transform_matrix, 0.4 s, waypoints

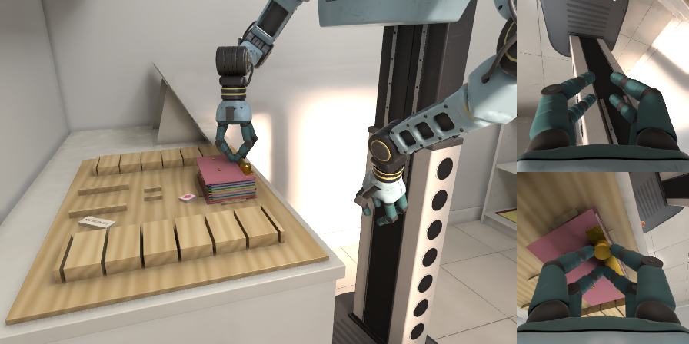R 331 -147 876, 3 5 -100, -80 60 0, 17, tips 17 -17 129, 19 16 130, -19 5 130, -19 -4 130. L 74 86 760, -31 -35 -88, 22 -93 29, 19, tips 19 18 131, 19 -18 131, -19 -18 131, -19 18 131. Base. Camera 666 633 1140, -43 -84 -34, -89 46 -2
right matrix: -0.599 -0.800 0.034 0.331 -0.799 0.599 0.054 -0.147 -0.064 0.005 -0.998 0.876; gripper: 0.017; thumb: 0.017 -0.017 0.129; index: 0.019 0.016 0.130; middle: -0.019 0.005 0.130; ring: -0.019 -0.004 0.130
left matrix: 0.924 0.222 -0.310 0.074 0.105 -0.930 -0.351 0.086 -0.366 0.292 -0.884 0.760; gripper: 0.019; thumb: 0.019 0.018 0.131; index: 0.019 -0.018 0.131; middle: -0.019 -0.018 0.131; ring: -0.019 0.018 0.131
base: 0.000 0.000 0.000

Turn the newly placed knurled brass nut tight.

right matrix: -0.603 -0.797 0.035 0.332 -0.795 0.604 0.052 -0.147 -0.062 0.003 -0.998 0.876; gripper: 0.036; thumb: 0.018 -0.029 0.131; index: 0.019 0.026 0.131; middle: -0.019 0.022 0.131; ring: -0.019 -0.022 0.131
left matrix: 0.924 0.222 -0.310 0.074 0.106 -0.931 -0.351 0.086 -0.366 0.291 -0.884 0.760; gripper: 0.020; index: 0.019 -0.018 0.130; middle: -0.019 -0.018 0.130; ring: -0.019 0.018 0.130
